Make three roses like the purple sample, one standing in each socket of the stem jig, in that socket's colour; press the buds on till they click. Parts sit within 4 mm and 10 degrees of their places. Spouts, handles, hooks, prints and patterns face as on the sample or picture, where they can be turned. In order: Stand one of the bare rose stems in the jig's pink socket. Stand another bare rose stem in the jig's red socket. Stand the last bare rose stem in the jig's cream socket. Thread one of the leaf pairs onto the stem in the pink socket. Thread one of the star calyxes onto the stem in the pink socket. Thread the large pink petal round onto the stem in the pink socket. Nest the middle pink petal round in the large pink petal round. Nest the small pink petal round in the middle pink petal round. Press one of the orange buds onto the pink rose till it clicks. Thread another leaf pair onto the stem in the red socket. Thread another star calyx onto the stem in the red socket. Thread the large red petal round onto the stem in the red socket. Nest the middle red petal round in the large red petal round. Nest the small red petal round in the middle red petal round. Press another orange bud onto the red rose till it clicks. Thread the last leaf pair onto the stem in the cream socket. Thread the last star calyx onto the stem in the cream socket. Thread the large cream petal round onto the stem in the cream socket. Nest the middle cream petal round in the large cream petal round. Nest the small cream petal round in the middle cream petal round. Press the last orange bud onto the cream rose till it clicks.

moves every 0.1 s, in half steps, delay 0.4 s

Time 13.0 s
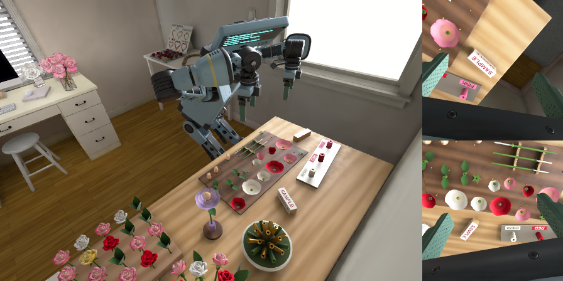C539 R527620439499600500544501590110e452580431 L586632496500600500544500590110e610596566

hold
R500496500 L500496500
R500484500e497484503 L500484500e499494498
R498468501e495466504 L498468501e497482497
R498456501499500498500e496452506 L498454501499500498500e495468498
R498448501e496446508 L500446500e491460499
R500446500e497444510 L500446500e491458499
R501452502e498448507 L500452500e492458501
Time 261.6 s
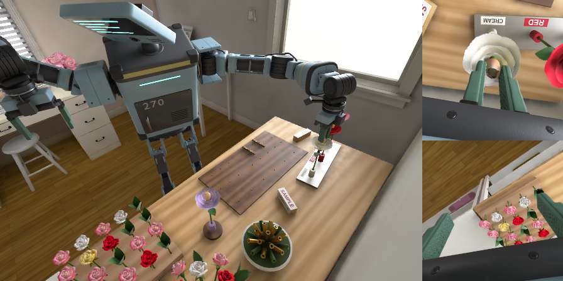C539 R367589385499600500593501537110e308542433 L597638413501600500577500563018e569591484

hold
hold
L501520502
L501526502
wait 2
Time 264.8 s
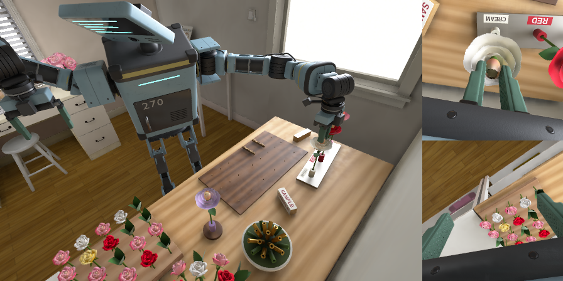C539 R366589385499600500593500537110e308542433 L596638412501600497577501563019e569592484

L504514505
L501508504
L501502504
hold
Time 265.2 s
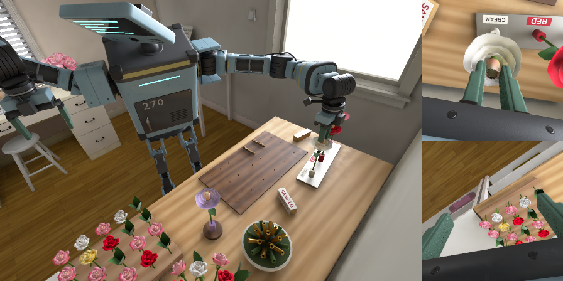C539 R366589385499600500593501537110e308542433 L597638412500600498577501563019e570591484

hold
hold
hold
hold
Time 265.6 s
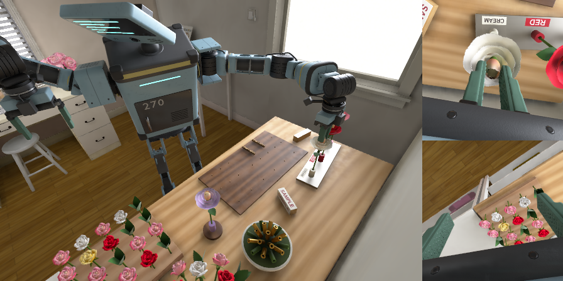C539 R367589384499600500593501537110e308542433 L597638413500600499577500563019e570591484

hold
L500506500
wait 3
L501502502
L501498502
L502496499
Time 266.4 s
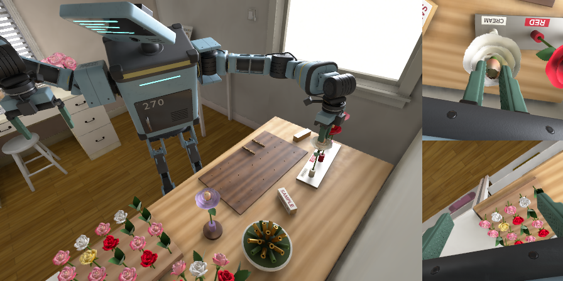C539 R367589384499600500593501537110e308542433 L597638413500600499577500563019e570591484

hold
L500500500
hold
hold
L501506502
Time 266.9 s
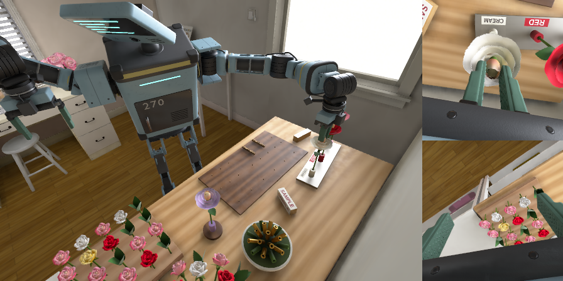C539 R367589384499600500593501537110e308542433 L597637413500600500577500563019e569591484

L501508502
hold
L500504500
hold
hold
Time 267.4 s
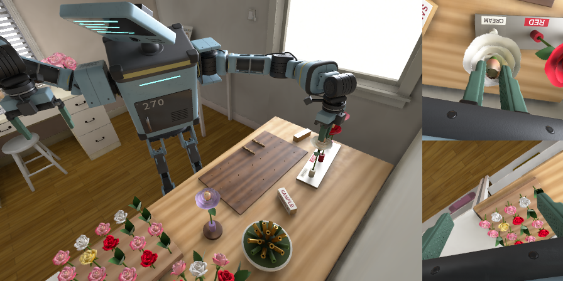C539 R367589384499600500593501537110e308542433 L597638413500600499577500563019e570591484

L502504499502500499512
hold
hold
hold
hold
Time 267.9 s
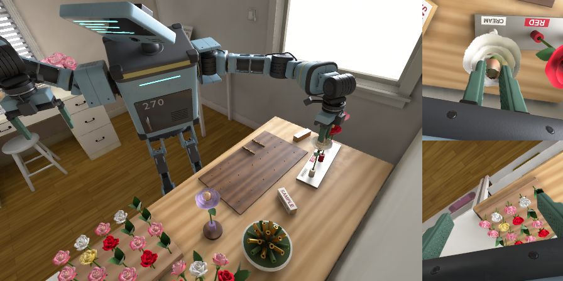C539 R367589384499600500593501537110e308542433 L597638413500600500577500563020e569591484

hold
L500500500
hold
L500498500
hold
L500498500
hold
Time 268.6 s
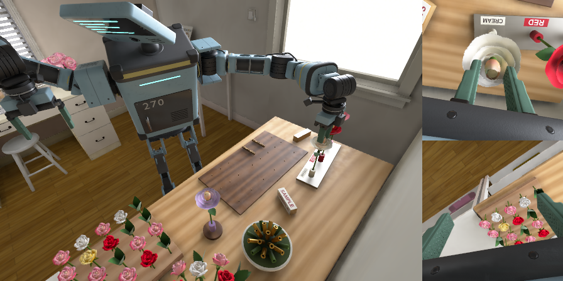C539 R367589384499600500593501537110e308542433 L597638413501600500577499563031e569591484

hold
L500482500
L500462500
L501448502
L502442506500500500539
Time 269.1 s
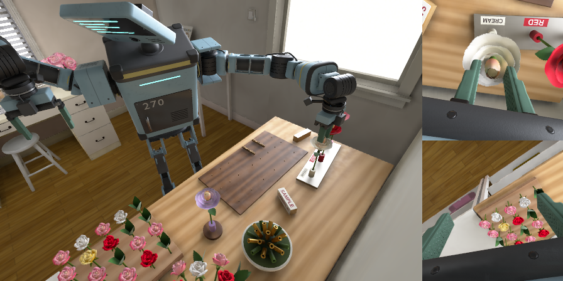C539 R367589384499600500593501537110e308542433 L597638413501600500577499563031e569591484

L506438517
L513438529500498500500
L522438549500496500500
L528434566500496500500e509472548
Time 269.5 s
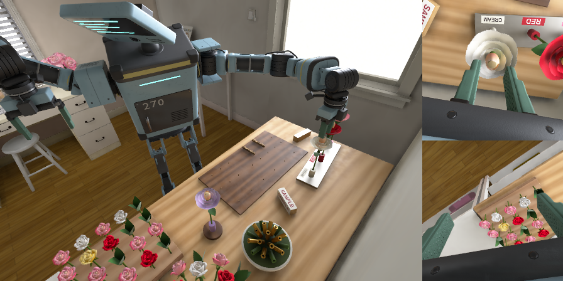C539 R367589384499600500593501537110e308542433 L597627413501600500577500563037e569587483

L531436574500494500500
L529440568
L523456551503496501500
L517470534
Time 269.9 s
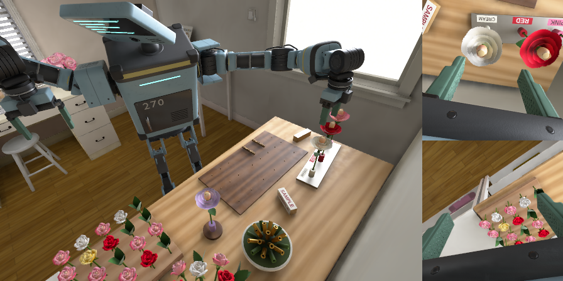C539 R367589384499600501593501537110e308542433 L601614423501600500576500565070e571582490

L508486516
L501496504500500500500
hold
hold
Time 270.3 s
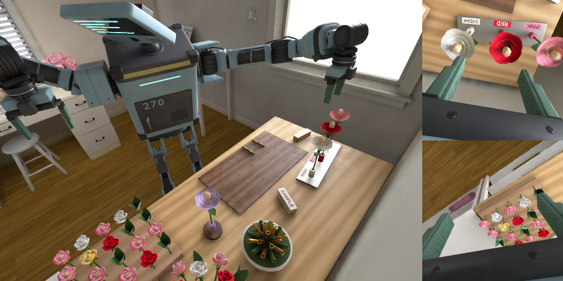C539 R367589384499600500593501537110e308542433 L606603435500600500574500567070e572579496

hold
hold
hold
hold
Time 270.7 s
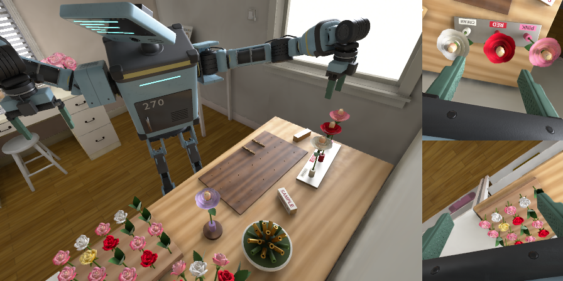C539 R367589384499600500593501537110e308542433 L606603436500600500574500567070e572579496

hold
hold
hold
hold
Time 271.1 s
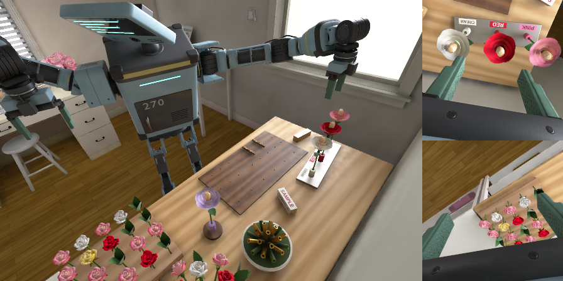C539 R367589384499600500593501537110e308542433 L606603436500600500574500567070e572579496

hold
hold
hold
hold
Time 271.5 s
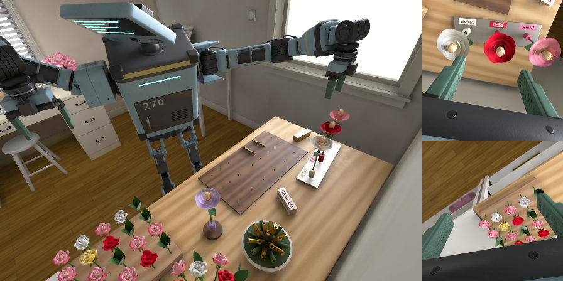C539 R367589384499600500593501537110e308542433 L606603436500600500574500567070e572579496

done
